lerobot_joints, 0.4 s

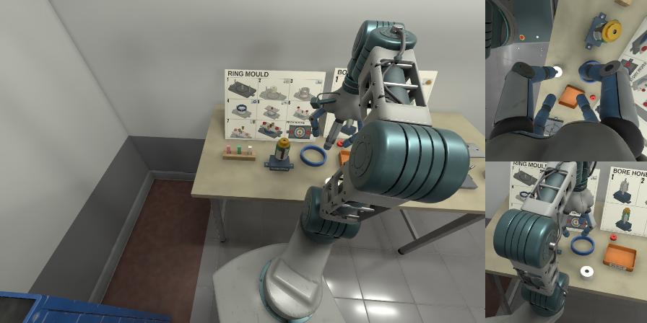R joints 50 -21 -20 108 3 93 14, 363 -242 242, 0 0 -100, 69 -73 -1, 62, tips 0 -38 157, 43 0 158, 0 43 158, -43 0 158. Torso joints 486. Camera 14 141 653, 62 -18 -77, -28 -96 0
{"j1.pos": 50.4, "j2.pos": -21.2, "j3.pos": -20.0, "j4.pos": 107.7, "j5.pos": 3.2, "j6.pos": 92.6, "j7.pos": 14.3, "grip.pos": 39, "thumb_x.pos": 0.0, "thumb_y.pos": -38.1, "thumb_z.pos": 157.5, "index_x.pos": 43.4, "index_y.pos": 0.0, "index_z.pos": 157.7, "middle_x.pos": 0.0, "middle_y.pos": 43.4, "middle_z.pos": 157.7, "ring_x.pos": -43.4, "ring_y.pos": 0.0, "ring_z.pos": 157.7, "t1.pos": 485.6}

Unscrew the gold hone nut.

{"j1.pos": 34.5, "j2.pos": -9.5, "j3.pos": -17.7, "j4.pos": 108.2, "j5.pos": 8.4, "j6.pos": 89.6, "j7.pos": 63.3, "grip.pos": 29, "thumb_x.pos": 0.0, "thumb_y.pos": -32.6, "thumb_z.pos": 156.5, "index_x.pos": 32.4, "index_y.pos": 0.0, "index_z.pos": 156.7, "middle_x.pos": 0.0, "middle_y.pos": 32.4, "middle_z.pos": 156.7, "ring_x.pos": -32.4, "ring_y.pos": 0.0, "ring_z.pos": 156.7, "t1.pos": 485.4}
